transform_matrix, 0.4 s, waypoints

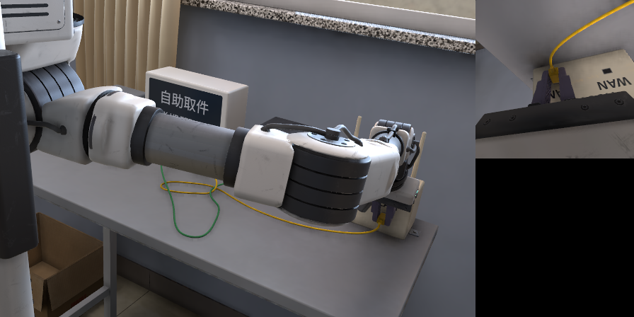R 842 -260 52, 46 8 -89, -15 99 1, 15. Camera -66 -549 531, 74 55 -39, 62 -78 10
matrix: -0.878 -0.146 0.455 0.842 -0.126 0.989 0.075 -0.260 -0.461 0.009 -0.887 0.052; gripper: 0.015

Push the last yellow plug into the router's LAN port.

matrix: -0.874 -0.144 0.465 0.858 -0.128 0.990 0.065 -0.257 -0.469 -0.003 -0.883 0.052; gripper: 0.008
